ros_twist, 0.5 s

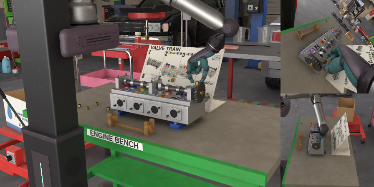R 464 -223 178, 1 0 -100, -22 97 0, 12, tips 15 28 124, 15 67 126, 6 43 74, -10 40 66, -21 39 60. Base. Camera -735 -826 499, 77 57 -27, 59 -81 -3

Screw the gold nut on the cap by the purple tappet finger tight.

twist: {linear: {x: -0.001, y: 0.000, z: -0.003}, angular: {x: -0.01, y: 0.00, z: 2.09}}
gripper: {position: 0.013}
thumb: {thumb_x: 0.000, thumb_y: 0.000, thumb_z: 0.000}
index: {index_x: 0.000, index_y: 0.000, index_z: 0.000}
middle: {middle_x: 0.000, middle_y: 0.000, middle_z: 0.000}
ring: {ring_x: 0.000, ring_y: 0.000, ring_z: 0.000}
little: {little_x: 0.000, little_y: 0.000, little_z: 0.000}
cmd_vel: {linear: {x: 0.000, y: 0.000}, angular: {z: 0.000}}
